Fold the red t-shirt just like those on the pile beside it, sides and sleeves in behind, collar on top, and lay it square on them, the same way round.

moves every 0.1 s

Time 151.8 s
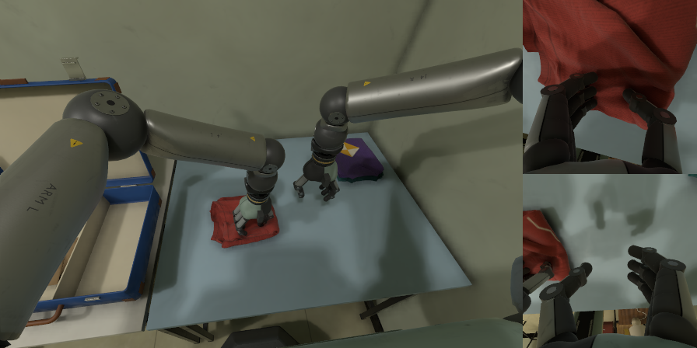C549 R538639352500600500599500512053t500464645i523535647m500535647r477535647e592530317 L491660336487599497596513526040t500530645i523473647m500471646r477473647e443549314 E493549

L497502498500500499500i500498500r500498500
L497502498500500499500t500515501i500495500m500492500r500494500
L497502498500500499500t500513501i500497500m500495500
L498502498500500499500t500515500i500494500m500492500r500491500
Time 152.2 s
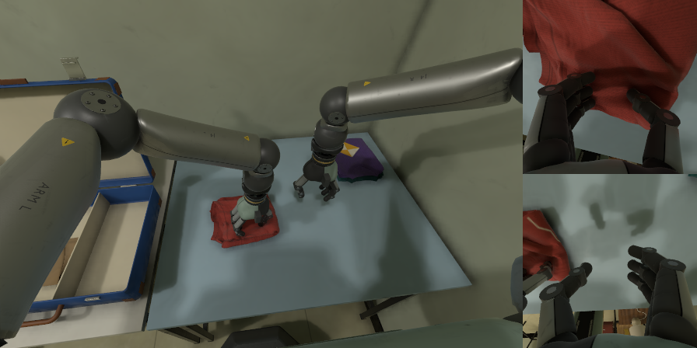C549 R538639352500600500599500512053t500464645i523535647m500535647r477535647e592530317 L490660336489599497596511526053t500536645i523470647m500466646r477470646e440549314 E493549

L498502498500500499500i500496500r500492500
L497502498t500515500i500494500m500492500r500490500
L497502498500500500500t500513500m500493500r500491500
L497501498500500499500t500515500i500493500m500491500r500489500
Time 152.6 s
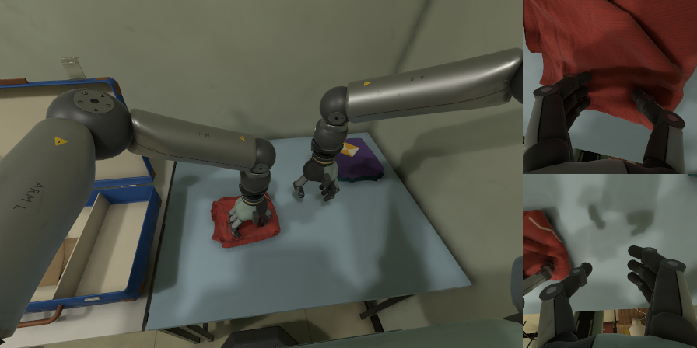C549 R538639352500600500599500512053t500464645i523535647m500535647r477535647e592530317 L489660336491600498596510526067t500544645i523464647m500459646r477461646e438549314 E493549

L497502497t500513499r500491500
Lt500512499i500494500m500494500r500491500
L498501498500500500500t500513499i500501500m500496500
L497501498t500501500i500497500m500501500r500499500
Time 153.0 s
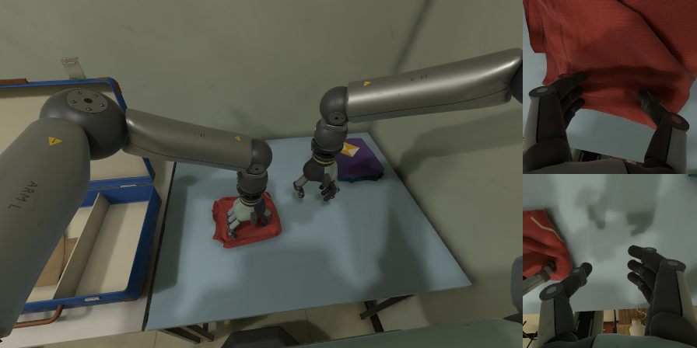C549 R538639352500600500599500512053t500464645i523535647m500535647r477535647e592530317 L488660335492600498596508526082t500552644i523459647m500452646r477453646e436549314 E493549

L497501498500500500500t500495501i500496500m500503500r500502500
L498501498
L497501498500500500500t500495501i500496500m500501500r500501500
L496501498t500499500i500495500m500498500r500498500
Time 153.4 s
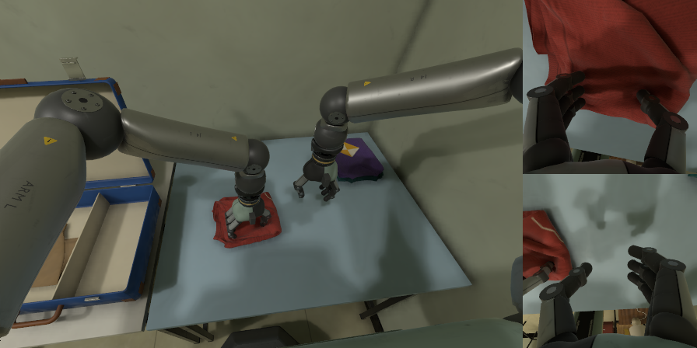C549 R538639352500600500599500512053t500464645i523535647m500535647r477535647e592530317 L488660335493600498596507526079t500550645i523456647m500454646r477454646e434549313 E493549

L495501498500500500500t500498500i500497500m500499500r500499500
L495501498t500502500i500495500m500496500r500495500
L495501498500500500500t500498501i500499500m500499501r500498501
L496501498t500502501i500496500m500496501r500494501
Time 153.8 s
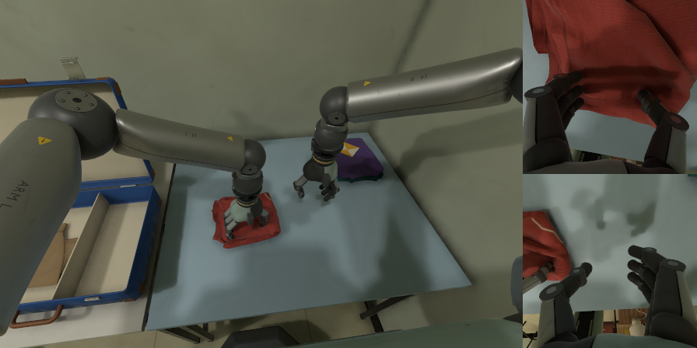C549 R538639352500600500599500512053t500464645i523535647m500535647r477535647e592530317 L487660335494600498596506526083t500552645i523452647m500451646r477451647e433549313 E493549

L496501498t500499501i500499500m500500501r500498500
L495501498t500502501i500496500m500497500r500495500
L495501498500500500500t500500501i500499500m500499499r500497499
L495501498t500503500i500496500m500496499r500493499
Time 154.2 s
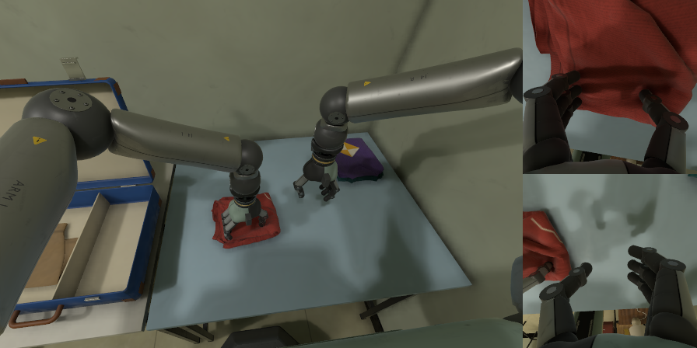C549 R538639352500600500599500512053t500464645i523535647m500535647r477535647e592530317 L486660335495600499596505526088t500555645i523449647m500449647r477447647e431548313 E493549

L496501498t500500499i500499500m500499500r500497500
L496501498t500502500i500496500m500496500r500494500
L496501498i500499500m500499500r500498500
L496501498t500502500i500496500m500496500r500495500
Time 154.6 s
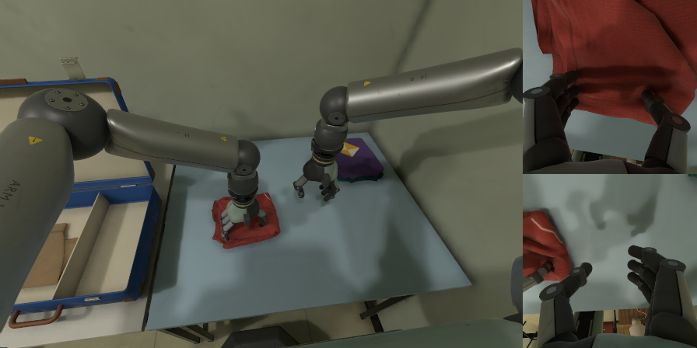C549 R538639352500600500599500512053t500464645i523535647m500535647r477535647e592530317 L485660334495600499596505526094t500559645i523446647m500447647r477442647e430548313 E493549

L496501498500500500500i500499500m500499500r500501500
L496501498t500502500i500496500m500495500r500499500
L496501498t500502500i500499500m500498500r500502500
L495501497t500503500i500495500m500495500r500498500
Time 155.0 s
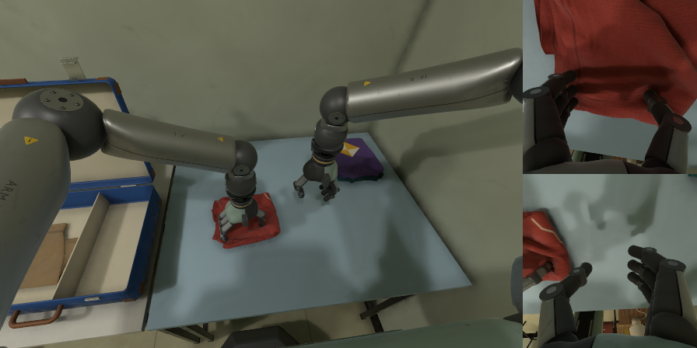C549 R538639352500600500599500512053t500464645i523535647m500535647r477535647e592530317 L484661334496600499596504526101t500562644i523444647m500443647r477442647e429548313 E493549

Li500499500m500499500r500501500
L496500498500500500500t500503501i500496500m500496500r500497500
L496500498i500499500m500499500r500499500
L496501498t500503501i500496500m500496500r500496500
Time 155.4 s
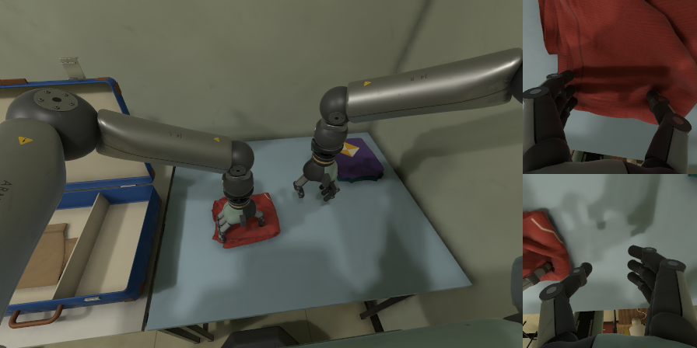C549 R538639352500600500599500512053t500464645i523535647m500535647r477535647e592530317 L483661334497600499596503527108t500566644i523441647m500440647r477441647e427548313 E493549

L496501498i500499500m500499500r500499500
L496500498t500502501i500496500m500496500r500496500
L497500498t500504500i500493500m500493500r500493500
L497497498t500504500i500492500m500492500r500492500
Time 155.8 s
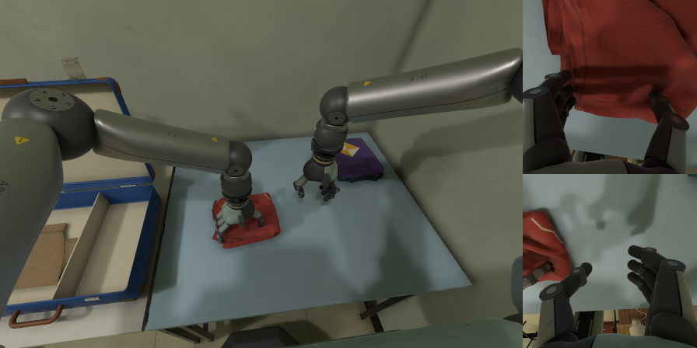C549 R538639352500600500599500512053t500464645i523535647m500535647r477535647e592530317 L482661334497600499596503526116t500570645i523436647m500436647r477436647e426548312 E493549

L497491498t500502500
L498486498
L498485499t500499501
L497485499
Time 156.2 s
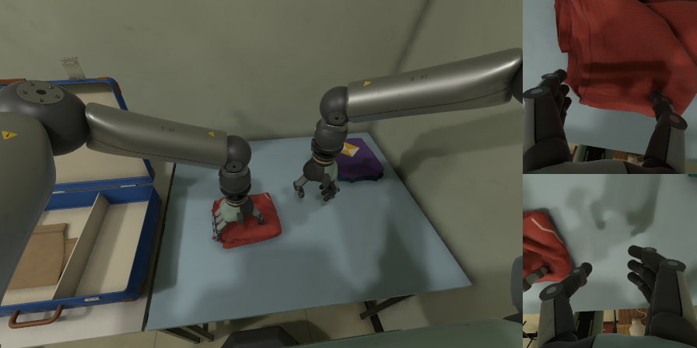C549 R538639352500600500599500512053t500464645i523535647m500535647r477535647e592530317 L481656333496600499596504526124t500572645i523431647m500431647r477431647e425545312 E493549

L496485499t500499500
L495485499t500499500
L495485499
L496490498
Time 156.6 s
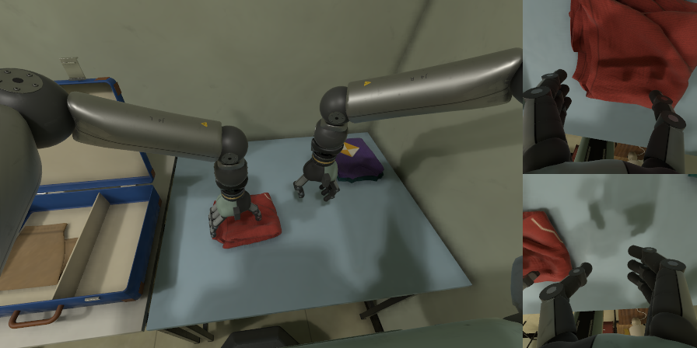C549 R538639352500600500599500512053t500464645i523535647m500535647r477535647e592530317 L479649333496600499596504526122t500571645i523431647m500431647r477431647e422541311 E493549

hold
L499499499
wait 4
L499499499
hold
hold
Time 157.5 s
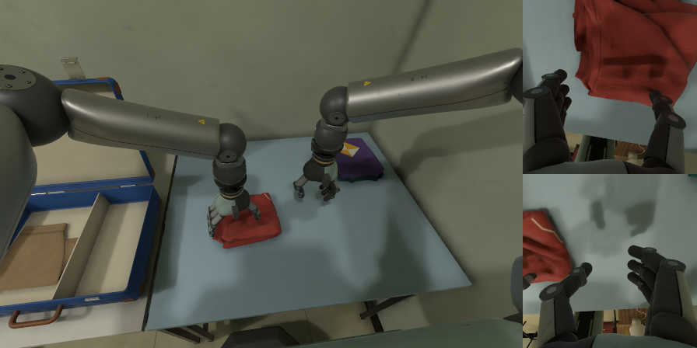C549 R538639352500600500599500512053t500464645i523535647m500535647r477535647e592530317 L479648333496600499596504526122t500571645i523431647m500431647r477431647e422540311 E493549

L490495494501496499500e489494497
L481490489501493499500e479493494
L476488486500491499500e474494492
Re500504501 L474488485500490499500
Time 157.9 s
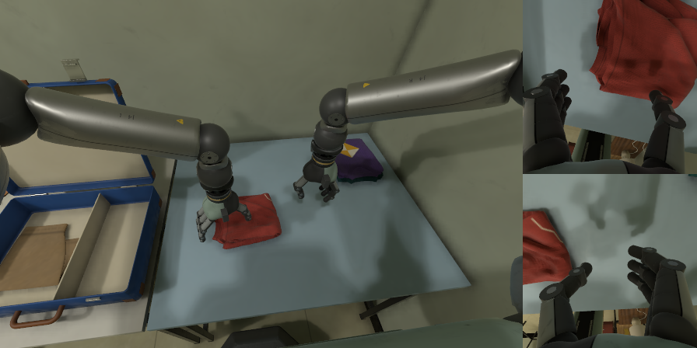C549 R538640352500600500599500512053t500464645i523535647m500535647r477535647e592531317 L471646329497600499593503537122t500571645i523431647m500431647r477431647e414538308 E493549

L473486484501489499500
L473486483500489499500
L472486483500488499500
L472487483500488499500
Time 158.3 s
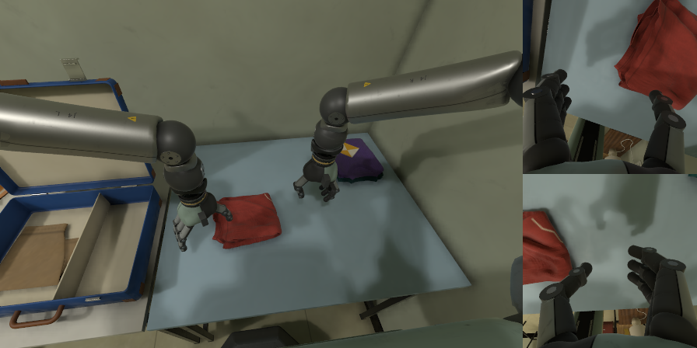C549 R538640352500600500599500512053t500464645i523535647m500535647r477535647e593531317 L459639322499600500585501553122t500571645i523431647m500431647r477431647e399535301 E493549

L472487484500487500500
L473487484500487500500
L475488484500486499500
L475489484500485500500e476494479
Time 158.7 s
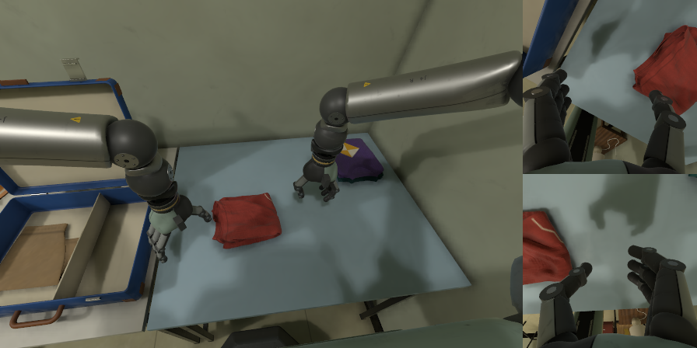C549 R538640352500600500599500512053t500464645i523535647m500535647r477535647e593531317 L447634315500600500572500570122t500571645i523431647m500431647r477431647e386533292 E493549

L476490485500485500500
L477490485500485500500
L478490485500486500500
L479491486500486500500
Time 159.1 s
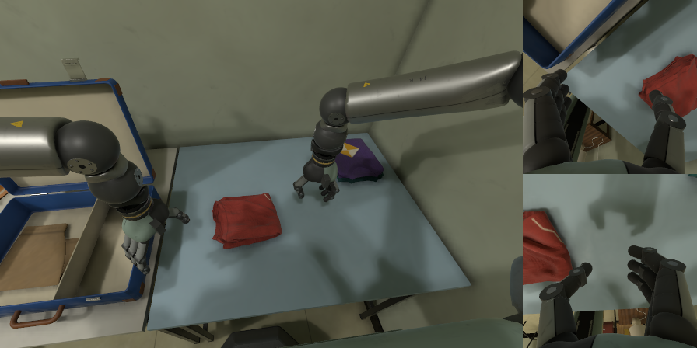C549 R538640352500600500599500512053t500464645i523535647m500535647r477535647e593531317 L437630309501600501555499584122t500571645i523431647m500431647r477431647e376531282 E493549

L481492488499486500500
L482492488499486501500
L484493489500487501500
L485494490500487500500
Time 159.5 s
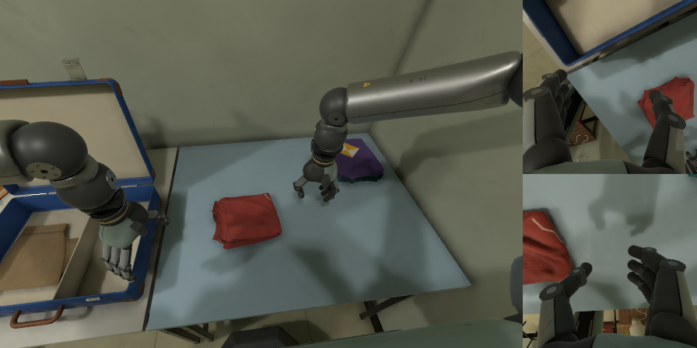C549 R538640353500600500599500512053t500464645i523535647m500535647r477535647e593531318 L429627304500600500536500593122t500571645i523431647m500431647r477431647e369532273 E493549

L487495491500488500500
L489495492500490500500e493498487
L490496492500491501500e494497489
L492497493500492501500e497496492
